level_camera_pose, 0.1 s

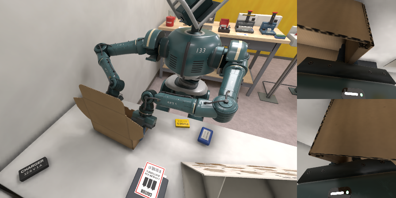R -260 592 512, -47 78 -42, 84 26 -47, 25. L -44 599 400, -23 87 -43, 88 0 -48, 9. Base. Camera 628, 0 66 75, 100 0 0
R435648378453578458584526453025 L489650350477587457588500452009 B500500500

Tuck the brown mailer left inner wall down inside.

R434648378452578459584527453023 L489649349476587456588500452008
